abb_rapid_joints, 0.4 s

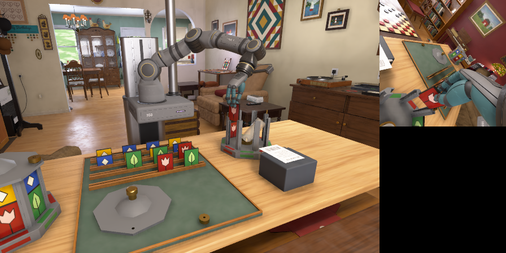R joints -66 57 -54 66 5 82 98, 502 205 198, -3 -3 -100, 27 -96 2, 0, tips 14 32 105, 19 45 105, 4 45 105. Torso joints 582. Base. Camera 1179 -257 381, -88 36 -32, 39 92 -2
MoveAbsJ [-65.6,56.6,-53.6,66.0,5.3,82.2,97.6], vmax, fine, tool0;
g_MoveTo 0.2;
Set_thumb [13.6,32.2,104.6];
Set_index [18.6,45.1,105.4];
Set_middle [3.6,44.9,105.3];
Set_torso [582.4];
Set_base [0.0,0.0,0.0];

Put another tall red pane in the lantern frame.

MoveAbsJ [-65.4,61.1,-51.2,68.7,7.1,76.2,100.5], vmax, fine, tool0;
g_MoveTo 0.0;
Set_thumb [14.1,44.6,100.3];
Set_index [17.3,37.1,101.4];
Set_middle [4.1,41.5,103.7];
